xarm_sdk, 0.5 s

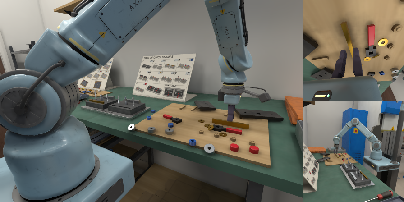R 516 -272 45, 0 0 -100, -100 0 0, 17. Base. Camera -61 -343 267, 79 55 -28, 56 -83 -6
arm.set_servo_cartesian([515.6, -271.5, 44.6, 180.0, -0.2, -89.7])
arm.set_gripper_position(205)
base.move(0.0, 0.0, 0.0)

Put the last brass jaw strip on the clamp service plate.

arm.set_servo_cartesian([516.7, -269.7, 30.0, 180.0, -0.2, -89.8])
base.move(0.0, 0.2, 0.0)
